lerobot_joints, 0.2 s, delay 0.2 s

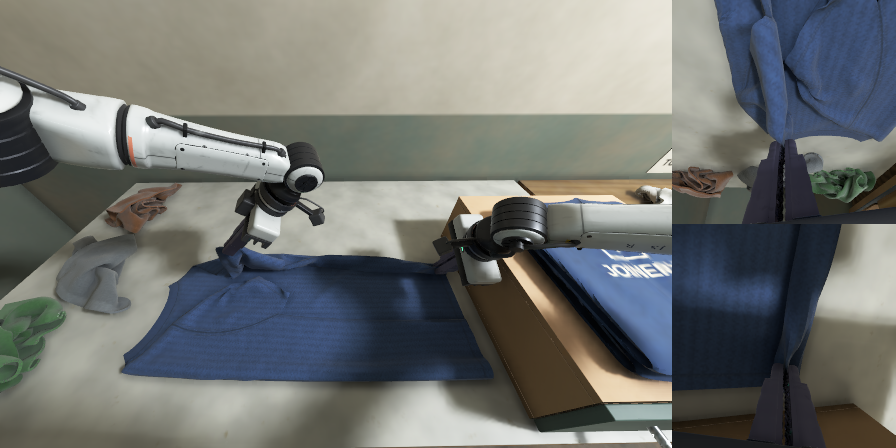R joints 106 57 -123 119 -113 59 -21, 484 -259 834, 37 0 -93, 93 0 37, 4. L joints 108 14 -119 90 93 -106 -13, 472 227 924, 1 67 -74, -99 -11 -11, 4. Torso joints 317. Base. Head 0 43. Camera 153 0 1292, 73 0 -68, 0 -100 0
{"right_j1.pos": 106.3, "right_j2.pos": 56.8, "right_j3.pos": -123.1, "right_j4.pos": 118.8, "right_j5.pos": -113.3, "right_j6.pos": 59.1, "right_j7.pos": -20.6, "right_grip.pos": 3, "left_j1.pos": 108.2, "left_j2.pos": 14.4, "left_j3.pos": -119.2, "left_j4.pos": 89.8, "left_j5.pos": 92.9, "left_j6.pos": -105.9, "left_j7.pos": -13.3, "left_grip.pos": 3, "t1.pos": 317.3, "forward.pos": 0.0, "left.pos": 0.0, "turn_left.pos": 0.0, "pan.pos": 0.0, "tilt.pos": 43.1}

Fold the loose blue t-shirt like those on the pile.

{"right_j1.pos": 106.3, "right_j2.pos": 56.8, "right_j3.pos": -123.1, "right_j4.pos": 118.9, "right_j5.pos": -113.4, "right_j6.pos": 59.2, "right_j7.pos": -20.5, "right_grip.pos": 1, "left_j1.pos": 106.4, "left_j2.pos": 16.8, "left_j3.pos": -120.1, "left_j4.pos": 94.5, "left_j5.pos": 95.8, "left_j6.pos": -103.3, "left_j7.pos": -1.5, "left_grip.pos": 2, "t1.pos": 317.1, "forward.pos": -0.1, "left.pos": 0.0, "turn_left.pos": 0.0, "pan.pos": -0.2, "tilt.pos": 43.1}
